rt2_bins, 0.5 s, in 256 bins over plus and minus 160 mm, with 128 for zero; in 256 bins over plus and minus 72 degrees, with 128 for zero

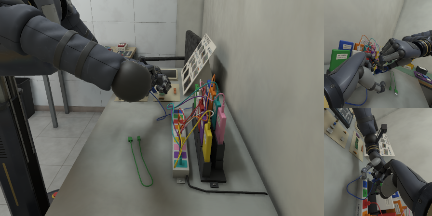R 436 111 893, 57 6 -82, 40 85 34, 0, tips 17 37 107, 19 53 109, 7 46 62, -10 43 55, -22 43 50. L 439 102 879, -41 -84 -36, -70 54 -46, 42, tips 14 -7 119, 15 -85 120, 6 -43 73, -10 -40 62, -22 -39 56. Base. Camera 382 -842 1265, 9 90 -44, 100 -9 1

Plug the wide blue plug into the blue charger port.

0 128 128 128 128 128 128 255 128 128 128 128 128 128 128 128 128 128 128 128 128 128 128 131 132 129 128 128 128 138 129 129 129 128 128 128 128 128 128 128 128 130 128 128 129 128 128 128
